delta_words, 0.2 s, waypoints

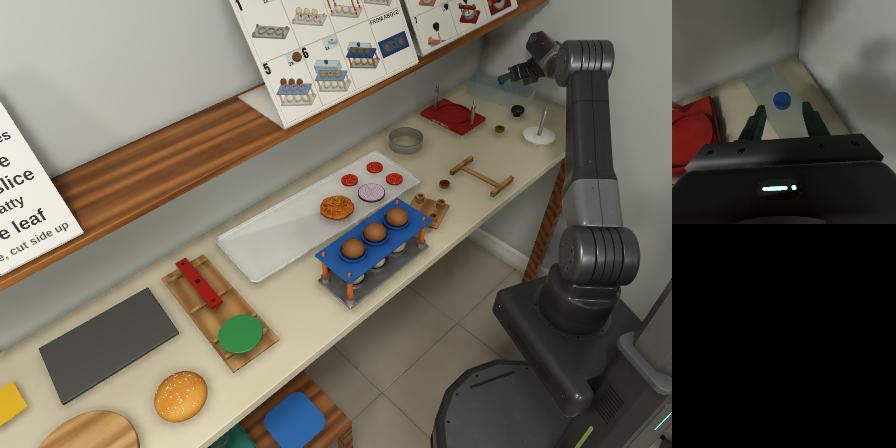R 543 835 1523, -29 61 74, 93 0 36, 52. Base. Camera 935, -4 70 71, 100 5 0

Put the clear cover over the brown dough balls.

R left 6 down 8 away 10 tipaway 0 B500500500
